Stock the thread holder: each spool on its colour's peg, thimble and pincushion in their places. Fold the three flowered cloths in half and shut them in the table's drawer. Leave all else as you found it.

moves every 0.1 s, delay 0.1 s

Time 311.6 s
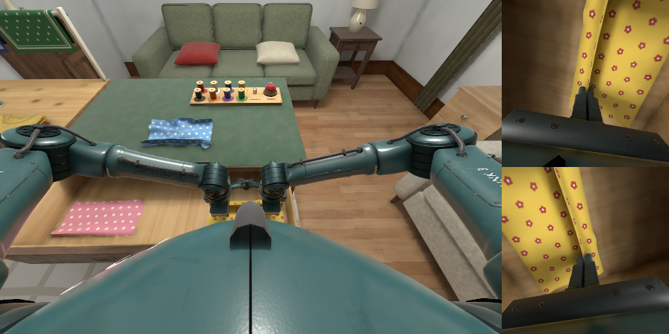C552 R511642318500599516497484599001e582560306 L476640317499599517503517401002e407558301 E500552

R500500500500500500540 L500500500501500500540
R500500500500500500540 L500500500501500500540
R500500500500500500540 L500500500500500500540
R500500500500500500540 L500500500500500500540
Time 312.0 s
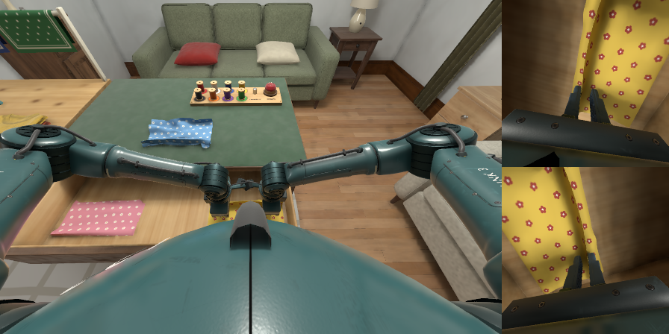C552 R511642317500599516497484599017e582560306 L476640317499598517503517402022e407558301 E500552

R500500500500500500540 L500500500500500500540
R500500500500500500539 L500500500500500500534
hold
hold
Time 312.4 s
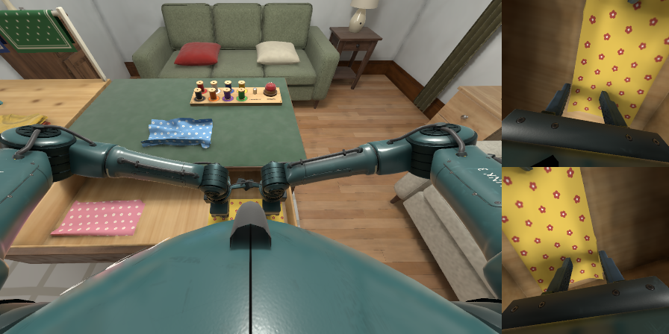C552 R511642318500599516497484599053e582560306 L476640317499598517503517402058e407558301 E500552

hold
hold
hold
hold
R500497500 L500498500
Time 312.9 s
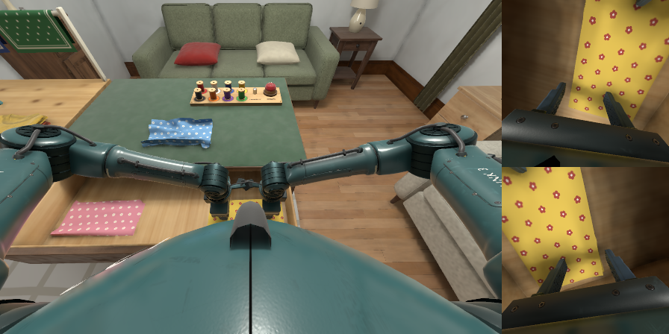C552 R511642318500599516497484599070e582560306 L476640317499598517503517402070e407558301 E500552

R500494499 L500495500
R500490499 L500490500
R500485500500500500489 L500485499500500500490
R500480499 L500480498
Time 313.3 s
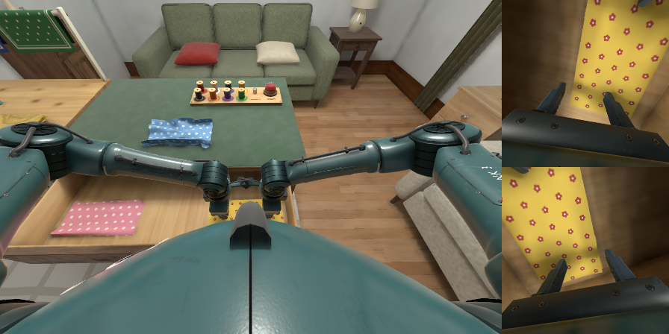C552 R511639317500599516497484599070e582558306 L476637317499598517503517402070e407557301 E500552

R500476497500500500481 L500476498499499500482
R500472497499500500500 L500472498
R499470496498500500500e503482503 L500470496498500500500
R500472496498500500500e501481503 L500472496
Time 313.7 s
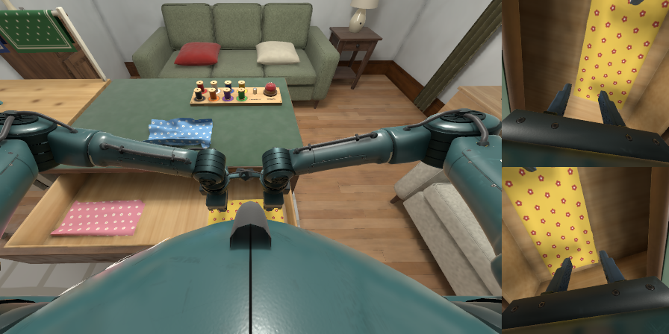C552 R511627316499599516497484599050e584553307 L476626316500599516503516401050e405552301 E500552

R500475496e501484502 L500475497498500500500
R500482497499500500500e501490501 L500482498
R500489499e501496500 L500489499
R500495500499500500500 L500495499
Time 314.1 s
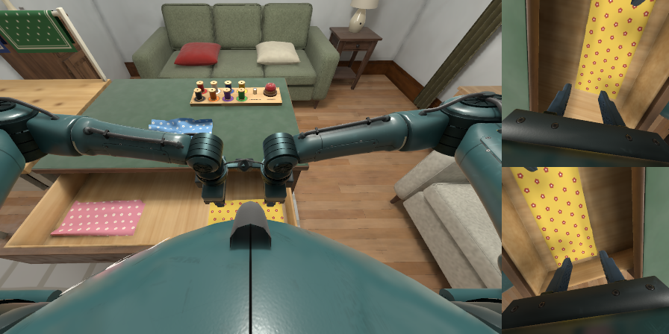C552 R511618315499599514497486599050e585547308 L476616315500599514503514401050e403547302 E500552

hold
R500500500
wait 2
B500502500
B500506500
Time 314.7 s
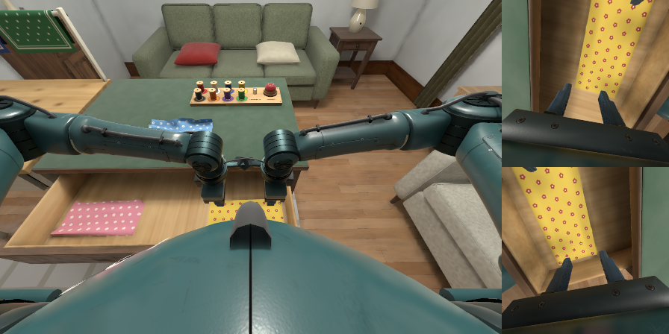C552 R511617315499599513497487599050e585546308 L476616315500599514503514401050e403546302 E500552

B500511500
B500516500
B500520501
B500524501
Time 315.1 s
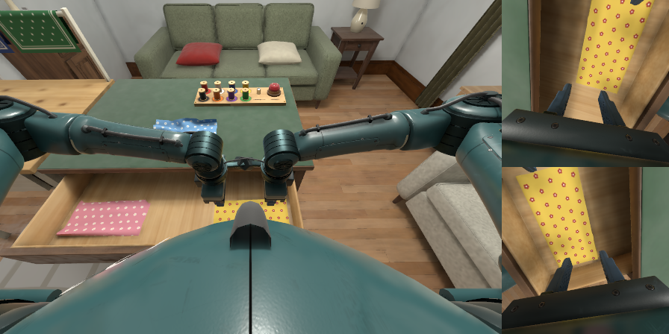C552 R511617315499599513497487599050e585546308 L476616314500599514503514401050e403546302 E500552

B500527501
B501530500
B501533500
B500535501
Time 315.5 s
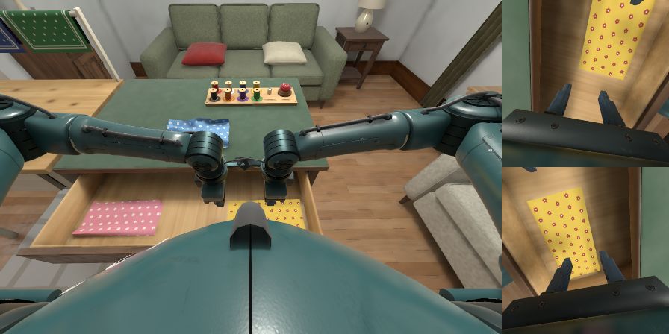C552 R511617315499599513497487599050e587546308 L476616315500599514503514401050e405546302 E500552

B500536501
B500537501
B500537501
B501536501
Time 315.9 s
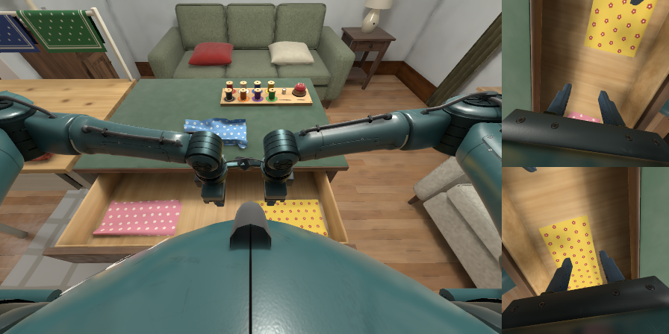C552 R511617315499599513497487599050e588546308 L476616314500599514503514401050e405546302 E500552

B501535500
B500534500
B500532501
B500529501
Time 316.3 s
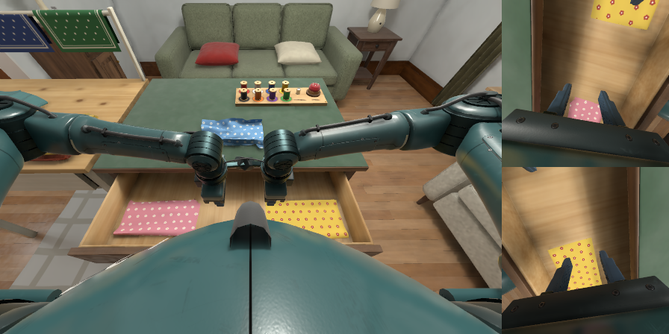C552 R511617315499599513497487599050e587546308 L476616314500599514503514401050e405546302 E500552

B500527500
B500523500
B500519501
B501515501
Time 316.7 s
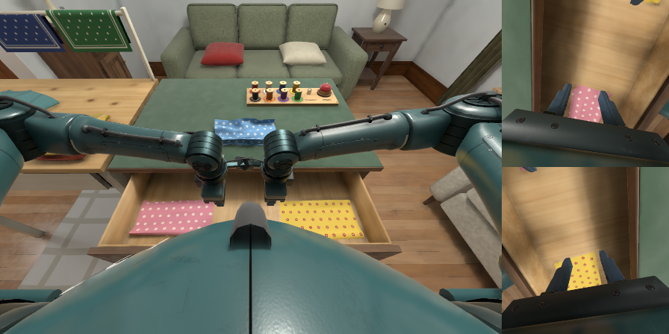C552 R511617315500599513497487599050e587546308 L476616315500599514503514401050e404546302 E500552

B501511500
B500506500
hold
hold
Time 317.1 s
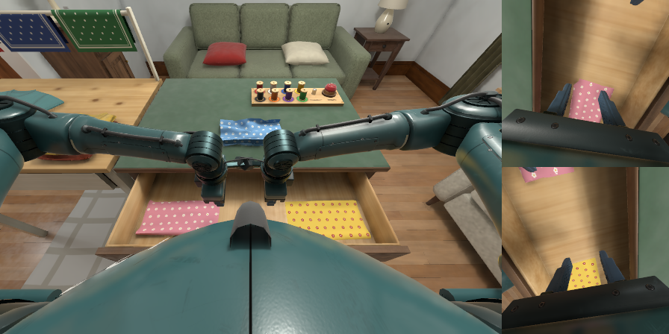C552 R511617315499599513497487599050e586546308 L476616314500599514503514401050e403546302 E500552

hold
hold
R501496503500500500495 L501497503500500500495
R502492507499500500490 L503492507499500500490
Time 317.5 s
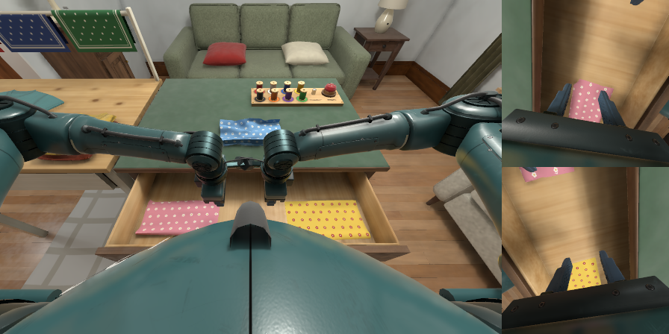C552 R511617315499599513497487599050e585546308 L476616315500599514503514401050e403546302 E500552

R504486514498500500500 L505486514498500500500
R506480519497501500494 L506481520497501500495
R507477525496501500500 L506478526496501500500
R506477530496500500495 L507477530496500500495
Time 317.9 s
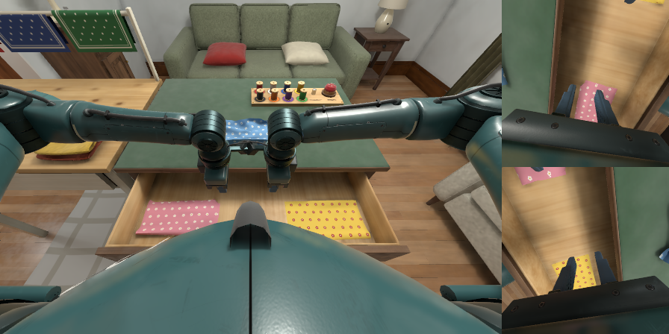C552 R513610322500600510498490600035e587543307 L478609322500599511502511401035e405543303 E500552

R504481535497500500500 L506481535497500500500
R503487537497500500494 L503487538497500500494
R501491540497500500500 L501492540497500500500
R500494542498500501496e483497507 L500495542498500500495
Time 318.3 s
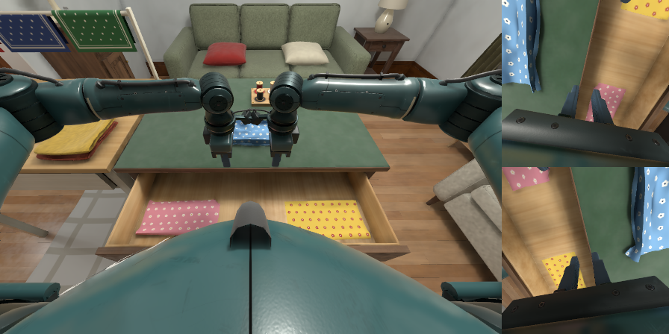C552 R514603337500600504498496600024e586539308 L480601337500600505502505400024e410540306 E500552

R500496542498500501500e481497507 L500496543498500500500
R500497542499500500497e477497508 L500496542
R499499538499500500500 L500498538499500500500e525499508
R499499535499500500500 L500500535499500500496e526498507
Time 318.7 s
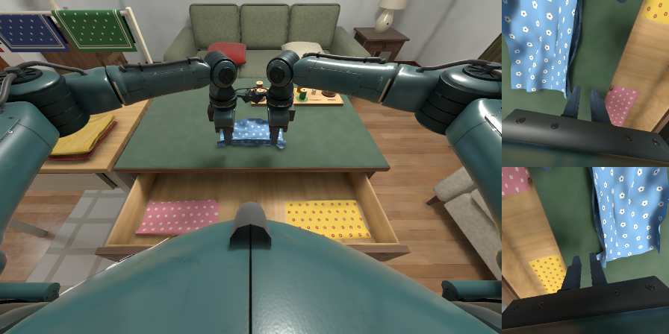C552 R514601356500600500498500600017e577537311 L480599356500600501502501400019e419539309 E500552

R500501530 L500502531
R500505526 L499506525
R500506521 L499506521
R500506516501500500497 L500505516
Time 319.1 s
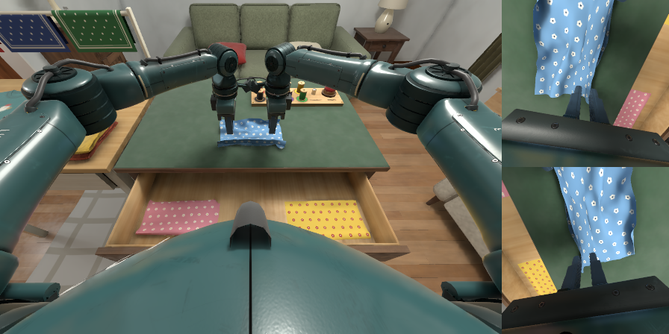C552 R514602368500600499498501600017e566539313 L479601368500600500502500400015e429540311 E500552

R500504511501500500497 L501504511
R500502507 L500503507
L500501503
L500500501
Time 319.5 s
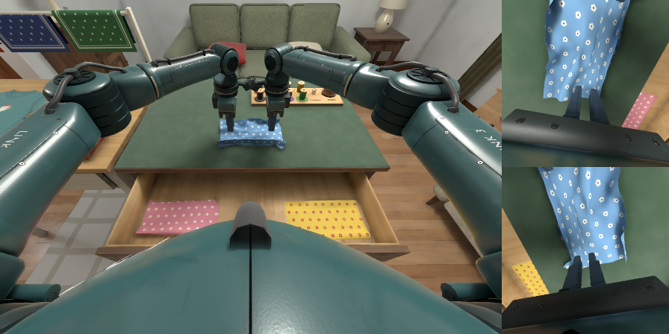C552 R514604372500600499497501600014e561541314 L479602372500600500502500400015e435541312 E500552

hold
hold
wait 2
R500502500 L500502500
R500504501 L500504500
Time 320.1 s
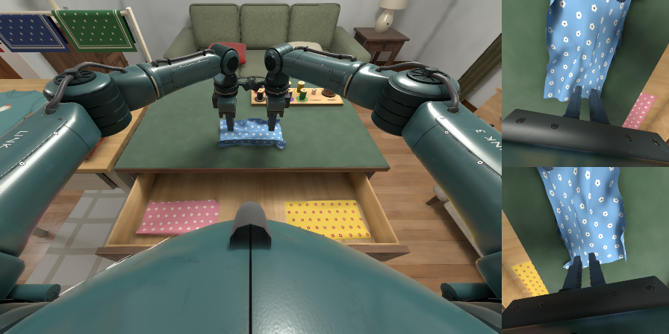C552 R514604372500600500498500600014e561541314 L480602373500600500502500400015e435541312 E500552

R500508501 L500508500
R500511500 L500511501
R500514500 L500513501
R500515501 L500515500
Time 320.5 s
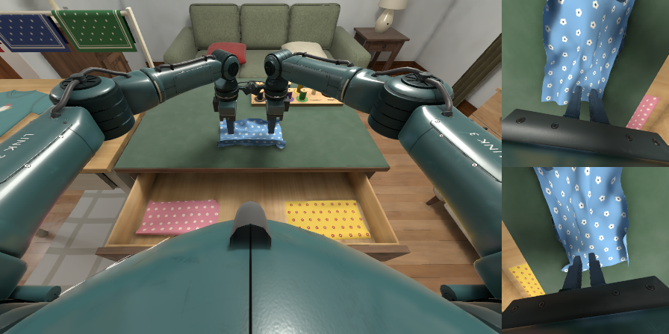C552 R514608372500600499498501600014e560542314 L479606373500600500502500400015e436543312 E500552

R499514501 L500515500
R499512500 L500512500
R500508500 L500508500
R501505500 L500505500
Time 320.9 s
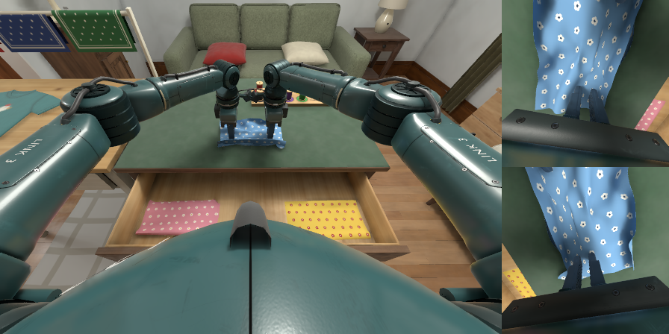C552 R513614373500600499497501600014e559546313 L480612373500600500502500400015e437546312 E500552

R500503500
R500501500
hold
hold
hold
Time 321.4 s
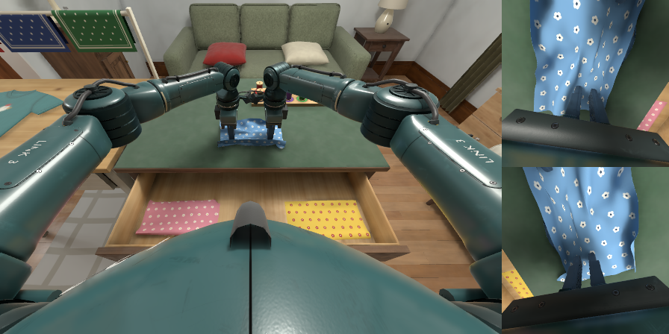C552 R514614373500600499497501600014e559547313 L480613373500600500502500400015e437547312 E500552

L500501500
R500503500 L500503500
R500505500 L500505500
R500505500 L500504500
R500504500 L500503500
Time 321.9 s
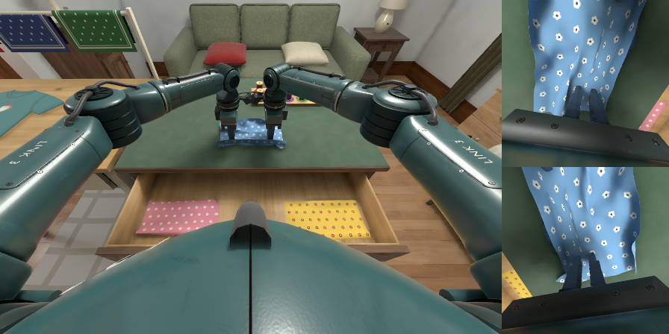C552 R514615373500600500497500600014e558547313 L480614373500600500502500400015e437547312 E500552

R500504498 L500504498
R500503495 L500504495
R500503490 L500504490
R500503487 L500503487
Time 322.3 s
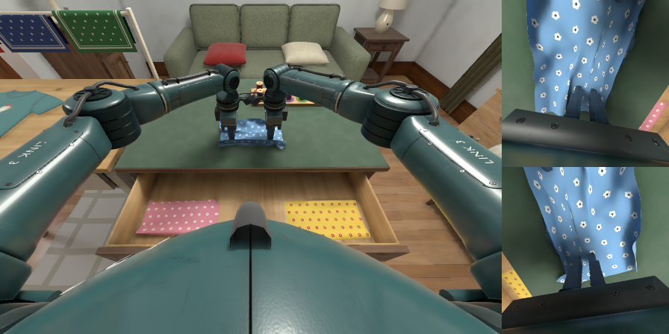C552 R514615372500600500498500600013e560547313 L480614372500600501502501400015e436547312 E500552

R500503484 L500503484
R500503482 L500503482
R501503480 L500503480
R501503479 L500503479
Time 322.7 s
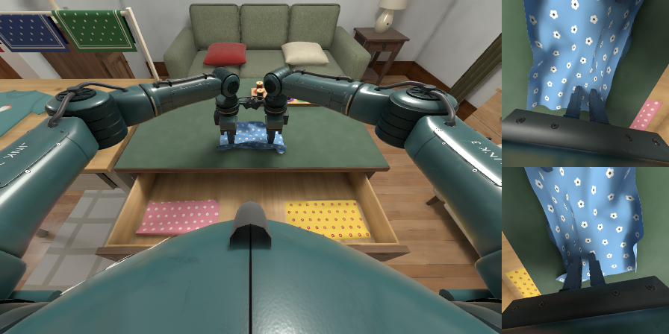C552 R514615367500600500498500600013e566547313 L480614367500600501502501400015e430547311 E500552

R500503478 L500504479
R500503478 L499504479
R500504479 L499504478
R500504479 L500504478
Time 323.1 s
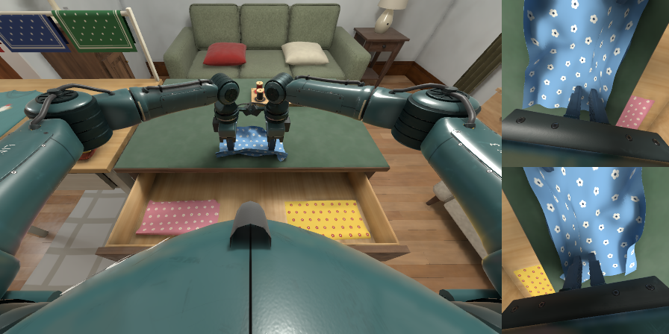C552 R514615358500600501498499600013e573547312 L480614358500600501502501400015e423548310 E500552

R500503478498500499500 L500504478498500500500
R501503479 L500504479
R501503481 L499503480
R501503481 L499503481
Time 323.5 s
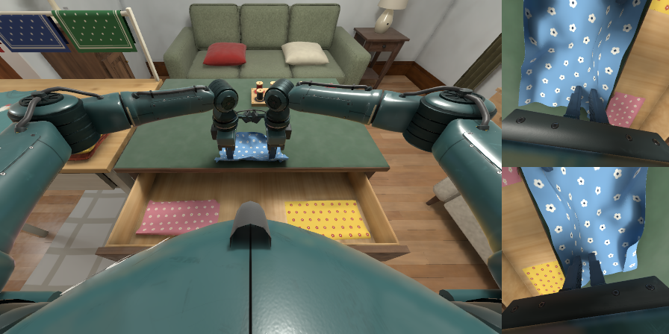C552 R514615350500600500498500600014e578547310 L480614350501600501502501400015e418548308 E500552

R500503483 L499503483
R500503485 L500503485
R500503487 L500503488
R500503489 L500503489
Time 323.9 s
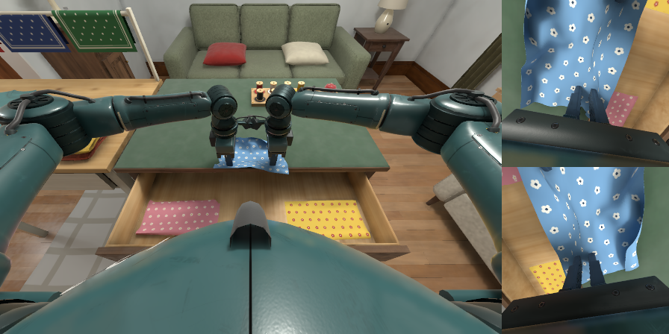C552 R514615343500600500498500600014e581547309 L480614343501600501502501400015e415548307 E500552

R500504492 L499503491
R500503494 L499503494
hold
hold
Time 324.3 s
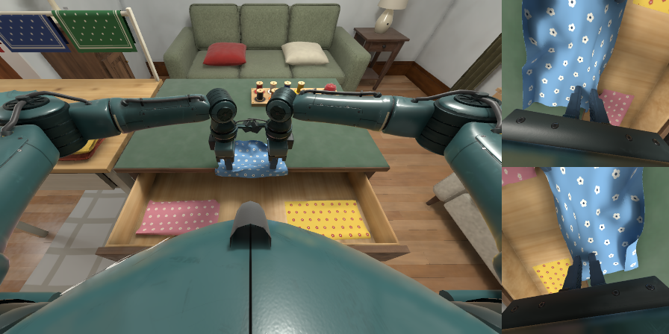C552 R514615340500600500498500600014e582547309 L480614340501600501502501400016e414548306 E500552

R501503498
hold
hold
hold
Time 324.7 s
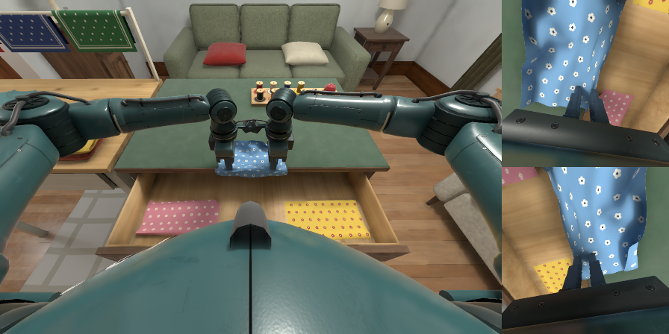C552 R514615340500600500497500600014e582547309 L480614340501600501502501400016e414548306 E500552

hold
hold
hold
hold
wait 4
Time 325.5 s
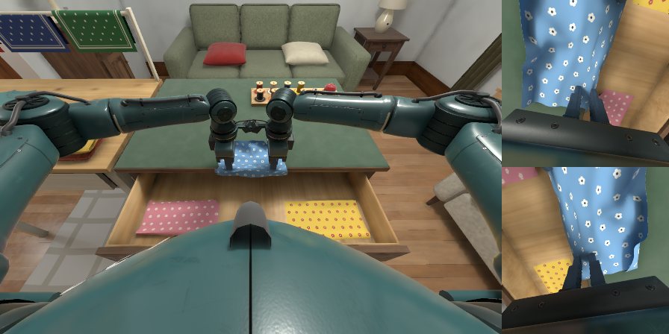C552 R514615340500600500497500600014e582547309 L480614340501600501502501400016e414548306 E500552

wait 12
R501501499 L500501498
R501499499 L500498499
R501495503 L500494503
R500491508 L500491508
R500492515 L500493515
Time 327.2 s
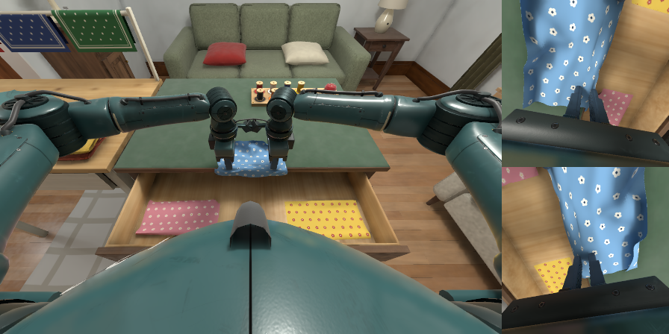C552 R515614340500600499498501600014e583547309 L480612340500600500502500400015e414548306 E500552

R500497520 L500498520
R500502520 L500502519
R500505516 L500505515
R500505509 L501505509
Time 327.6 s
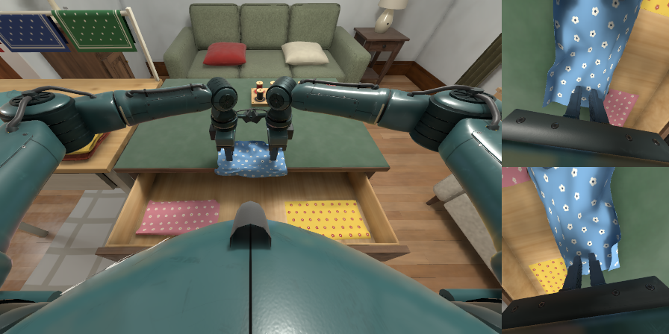C552 R514613348500600499498501600014e579546310 L480611348500600500502500400015e417547308 E500552

R499505504 L500505504
L500503502
hold
hold
